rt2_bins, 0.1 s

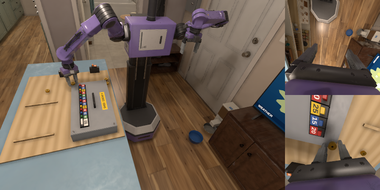R 209 -570 909, 0 0 -100, 45 -89 0, 37. L 301 197 1134, 0 0 -100, 0 100 0, 94. Base. Camera 1115 -430 1562, -70 28 -66, 30 95 9

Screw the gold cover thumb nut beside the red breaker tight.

0 128 128 128 128 128 173 154 128 128 128 128 128 128 0 128 128 128
